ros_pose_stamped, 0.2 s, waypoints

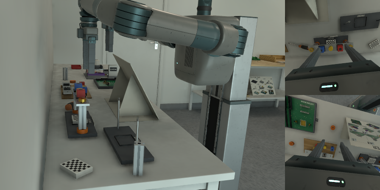R 356 -521 281, 0 1 -100, 0 100 1, 66. L 564 -13 246, 0 0 -100, -2 100 0, 104. Base. Camera 761 1133 427, -35 -91 -24, -94 34 5
right_pose: {position: {x: 0.3558, y: -0.5215, z: 0.2807}, orientation: {x: 0.001, y: -1.000, z: -0.003, w: 0.001}}
right_gripper: {position: 0.0664}
left_pose: {position: {x: 0.5635, y: -0.0125, z: 0.2465}, orientation: {x: 0.008, y: -1.000, z: 0.000, w: 0.001}}
left_gripper: {position: 0.1040}
base: {forward: 0.0000, left: 0.0000, turn_left: 0.000}

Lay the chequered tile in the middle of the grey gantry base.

right_pose: {position: {x: 0.3537, y: -0.5412, z: 0.2734}, orientation: {x: -0.004, y: -1.000, z: 0.001, w: 0.003}}
left_pose: {position: {x: 0.5711, y: 0.0168, z: 0.2405}, orientation: {x: 0.021, y: -1.000, z: -0.001, w: 0.001}}
